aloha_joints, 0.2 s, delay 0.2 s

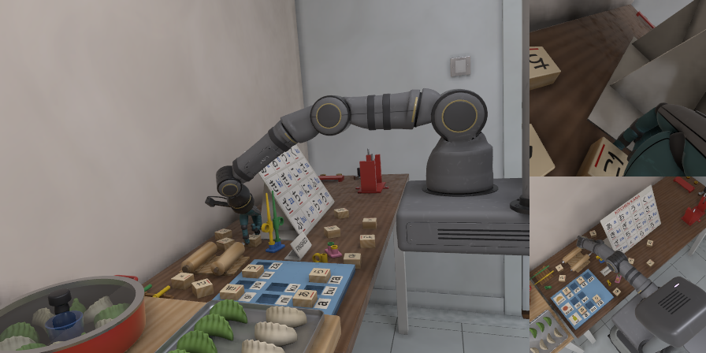R joints -2 78 2 46 139 -69 -57, 601 -77 22, 4 0 -100, -18 -98 -1, 23, tips 13 14 105, 13 62 106, 5 36 62. Torso joints 591. Base. Camera 95 986 404, 38 -91 -18, -92 -37 -10
[-0.041, 1.358, 0.031, 0.802, 2.427, -1.208, -0.989, 0.28, 0.013, 0.014, 0.105, 0.013, 0.062, 0.106, 0.005, 0.036, 0.062, 0.591, 0.000, 0.000, 0.000]

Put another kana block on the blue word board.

[-0.038, 1.217, 0.046, 0.924, 2.408, -1.209, -1.023, 0.08, 0.014, 0.029, 0.103, 0.015, 0.047, 0.102, 0.005, 0.036, 0.057, 0.591, 0.000, 0.000, 0.000]
